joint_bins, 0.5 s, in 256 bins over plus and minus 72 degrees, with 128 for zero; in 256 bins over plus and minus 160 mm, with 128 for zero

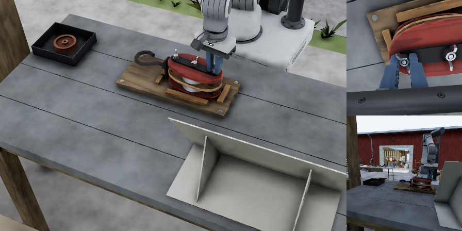R joints -15 4 121 0 54 16, 438 99 945, 0 0 -100, -3 -100 0, 15. Torso joints 387. Base. Camera 1413 615 1932, -56 -39 -73, -53 84 -4

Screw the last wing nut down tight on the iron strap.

128 128 128 128 128 128 87 128 128 128 128
